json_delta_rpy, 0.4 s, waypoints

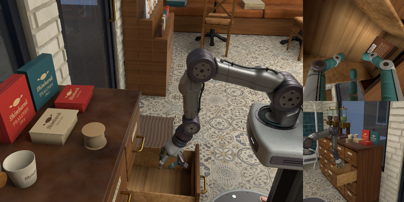R 447 32 657, 40 3 -91, 92 -1 40, 40, tips 0 -27 123, 23 14 123, -23 13 123. Camera 393 820 1447, 11 -84 -53, -99 -13 0

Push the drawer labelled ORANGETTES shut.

{"arm": {"position": {"x": -108.3, "y": 0.0, "z": 47.3}, "rotation": {"roll": -1.2, "pitch": 15.7, "yaw": -0.1}, "thumb": {"thumb_x": 0.0, "thumb_y": -0.1, "thumb_z": 0.0}, "index": {"index_x": 0.6, "index_y": 0.0, "index_z": 0.5}, "middle": {"middle_x": -0.4, "middle_y": 0.0, "middle_z": 0.0}}}
